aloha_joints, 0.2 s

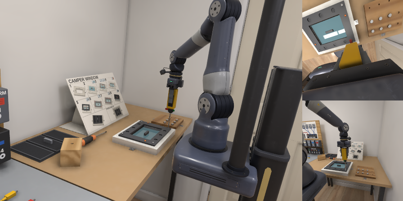R joints 39 12 111 0 58 -40, 303 -196 201, 0 0 -100, 2 -100 0, 42. Torso joints 532. Base. Camera -28 899 481, 37 -90 -25, -91 -40 11
[0.680, 0.204, 1.931, 0.002, 1.008, -0.699, 0.38, 0.532, 0.000, 0.000, 0.000]

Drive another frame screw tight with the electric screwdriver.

[0.675, 0.210, 1.939, -0.005, 0.990, -0.690, 0.29, 0.532, 0.000, 0.000, 0.000]
